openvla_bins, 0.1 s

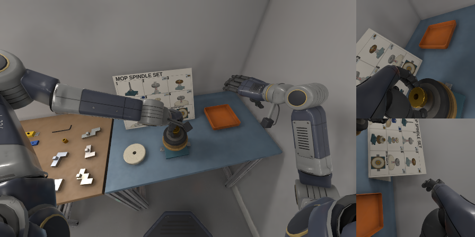R 277 -92 578, 20 7 98, -82 -53 21, 96, tips 15 -36 106, 21 130 107, 4 130 108, -13 131 104, -31 125 83. L -14 49 590, -1 66 75, -43 68 -60, 44, tips 15 -17 124, 24 -77 126, 6 -76 125, -10 -40 66, -22 -39 60. Base. Head 0 49. Camera 635, 0 -66 -75

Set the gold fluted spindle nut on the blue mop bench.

128 128 128 128 128 128 255 128 128 128 128 128 128 128 128 128 128 128 128 128 128 128 128 128 128 128 143 145 117 128 128 128 128 128 128 128 128 128 128 128 128 128 128 128 128 128 128 128 128
